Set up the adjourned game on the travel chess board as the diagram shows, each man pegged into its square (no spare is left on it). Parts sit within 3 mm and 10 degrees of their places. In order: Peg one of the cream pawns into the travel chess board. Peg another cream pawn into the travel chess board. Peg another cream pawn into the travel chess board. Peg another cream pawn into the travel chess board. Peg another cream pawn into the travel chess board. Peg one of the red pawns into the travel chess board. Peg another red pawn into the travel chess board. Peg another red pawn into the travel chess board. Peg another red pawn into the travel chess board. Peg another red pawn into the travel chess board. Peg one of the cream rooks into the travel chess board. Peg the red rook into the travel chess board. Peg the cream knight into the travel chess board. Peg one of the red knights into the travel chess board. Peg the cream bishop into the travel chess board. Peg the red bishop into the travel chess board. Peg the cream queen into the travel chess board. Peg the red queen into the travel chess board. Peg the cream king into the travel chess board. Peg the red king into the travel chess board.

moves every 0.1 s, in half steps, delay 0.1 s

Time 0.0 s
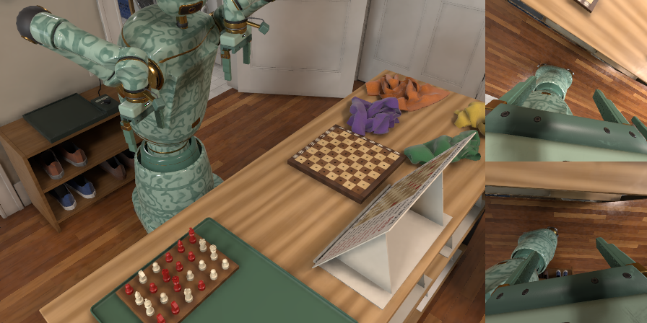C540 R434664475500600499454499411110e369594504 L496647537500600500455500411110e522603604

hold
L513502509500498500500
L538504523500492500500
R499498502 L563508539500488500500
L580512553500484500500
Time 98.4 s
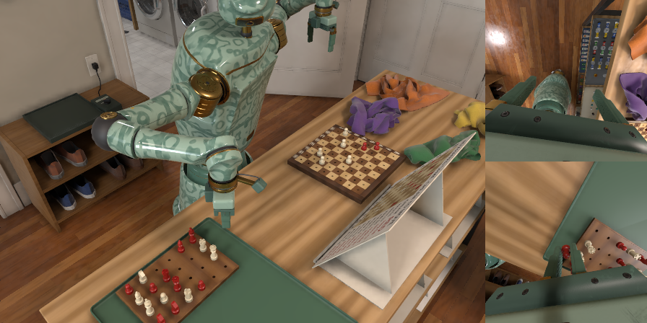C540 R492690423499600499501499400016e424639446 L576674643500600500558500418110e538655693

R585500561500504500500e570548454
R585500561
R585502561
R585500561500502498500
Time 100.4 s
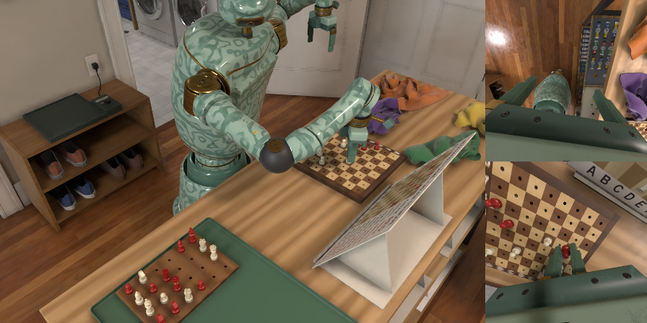C540 R582695489499600499493499400016e524661453 L576674643500600500558500418110e538655693

R521504513
hold
hold
R498500500
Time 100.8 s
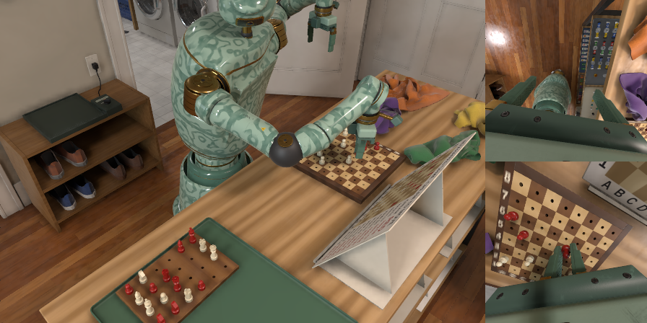C540 R588696493500600500492500400016e528662458 L576674643500600500558500418110e538655693

hold
hold
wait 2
R502524498
R504546499
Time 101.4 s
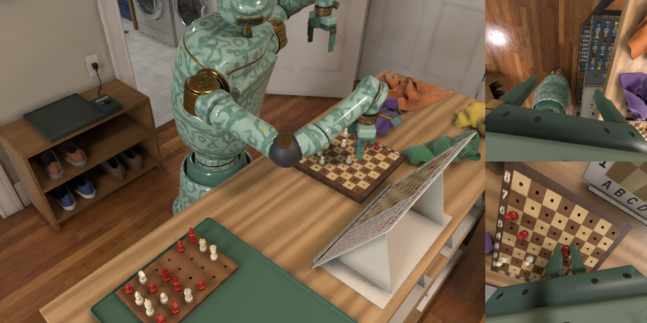C540 R588697493500600500492500400016e528662458 L576674643500600500558500418110e538655693

R502542500
R500526500
R498520500
R500518502e497522506
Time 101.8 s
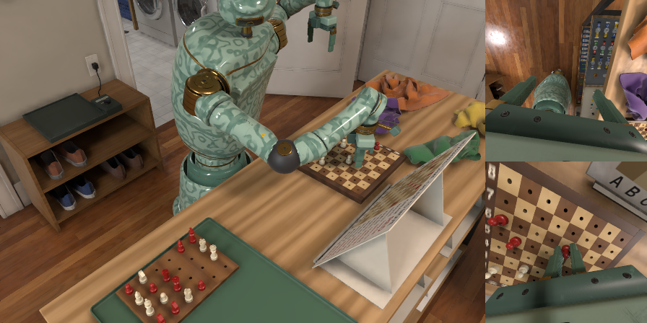C540 R588705493500600500492500400016e527668459 L576674643500600500558500418110e538655693

R500512500
hold
R498502500
hold
R498502500500500500510
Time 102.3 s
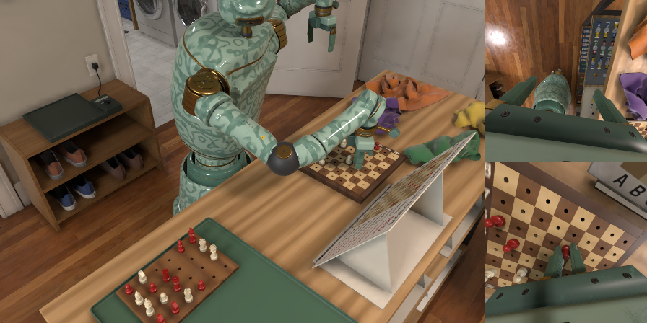C540 R588707493500600500492500400016e527671460 L576674643500600500558500418110e538655693

R498502500500500500508
hold
hold
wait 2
R498484500
